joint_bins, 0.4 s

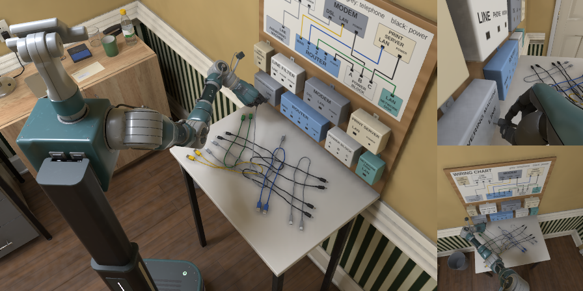R joints 36 11 8 60 -51 -97 137, 575 -481 117, 33 -54 -77, -81 -58 6, 0, tips 17 38 123, 16 59 125, 7 45 62, -10 43 55, -22 42 51. Torso joints 864. Base. Camera -626 -485 1248, 64 11 -76, 8 -99 -8

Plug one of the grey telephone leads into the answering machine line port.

114 126 120 136 114 139 155 0 128 129 127 128 125 127 128 128 128 128 128 128 128 128 128 128 128 128 128
